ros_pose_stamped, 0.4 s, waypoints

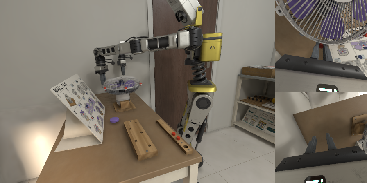R 599 -87 197, -1 0 -100, -56 83 0, 32. L 629 202 180, -1 0 -100, -8 100 0, 14. Base. Camera 101 1026 371, 30 -91 -28, -95 -30 -6
right_pose: {position: {x: 0.5985, y: -0.0867, z: 0.1970}, orientation: {x: 0.295, y: -0.956, z: -0.001, w: 0.003}}
right_gripper: {position: 0.0322}
left_pose: {position: {x: 0.6285, y: 0.2023, z: 0.1804}, orientation: {x: 0.038, y: -0.999, z: -0.002, w: 0.003}}
left_gripper: {position: 0.0136}
base: {forward: 0.0000, left: 0.0000, turn_left: 0.000}

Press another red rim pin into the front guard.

right_pose: {position: {x: 0.5987, y: -0.0864, z: 0.1969}, orientation: {x: 0.295, y: -0.956, z: -0.001, w: 0.003}}
left_pose: {position: {x: 0.6295, y: 0.2039, z: 0.1804}, orientation: {x: 0.038, y: -0.999, z: -0.002, w: 0.003}}
left_gripper: {position: 0.0246}
base: {forward: 0.0001, left: 0.0000, turn_left: 0.000}
